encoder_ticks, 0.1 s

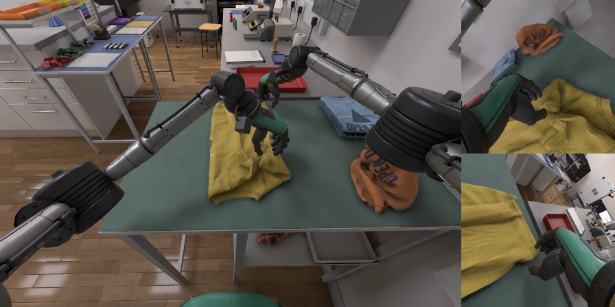R joints 87 14 -79 31 87 -50 -26, 739 -140 941, 9 -9 -99, 80 61 1, 38, tips 15 21 124, 21 73 125, 4 74 125, -13 74 121, -27 76 110. L joints 61 11 -53 86 68 -77 -27, 477 -104 950, 0 -3 -100, -10 99 -3, 28, tips 15 -25 124, 21 -68 126, 4 -69 125, -12 -69 122, -27 -71 109. Torso joints 271. Base. Head 0 42. Camera 125 0 1324, 68 0 -74, 0 -100 0
3039,2208,1154,2405,3035,1474,1749,38,15,21,124,21,73,125,4,74,125,-13,74,121,-27,76,110,2739,2172,1443,3028,2826,1172,1743,28,15,-25,124,21,-68,126,4,-69,125,-12,-69,122,-27,-71,109,271,0,0,2048,2048,2525

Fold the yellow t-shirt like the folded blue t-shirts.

3031,2155,1190,2302,3073,1472,1604,37,15,21,124,21,73,125,4,73,125,-13,73,121,-27,76,109,2723,2170,1434,3025,2814,1190,1738,28,15,-25,124,21,-68,126,4,-69,125,-12,-69,122,-28,-71,110,271,0,0,2048,2048,2526
